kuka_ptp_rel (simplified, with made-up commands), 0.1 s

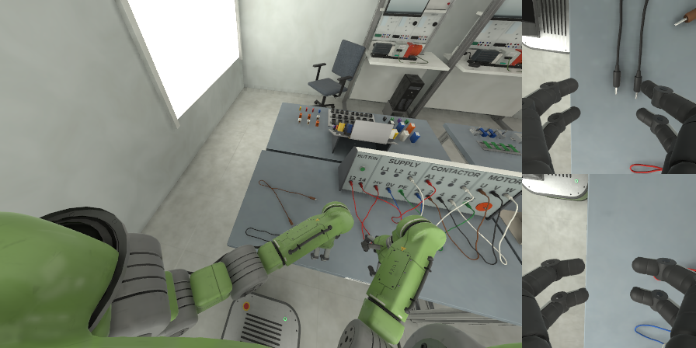R joints 25 -38 72 74 126 140 93, 371 -337 972, -1 0 -100, 99 13 -1, 46, tips 19 -31 131, 18 31 131, -18 31 131, -18 -31 131. L joints -48 -2 59 40 40 -119 -86, 392 -146 930, 0 0 -100, 99 11 0, 68, tips 18 42 144, 18 -42 144, -18 -42 144, -18 42 144. Torso joints 826. Base. Head 14 50. Camera 107 17 1669, 62 16 -77, 25 -97 0

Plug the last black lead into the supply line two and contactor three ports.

L: PTP_REL {A1 0.22, A2 -1.32, A3 -1.04, A4 1.00, A5 -1.08, A6 1.99, A7 -1.30}
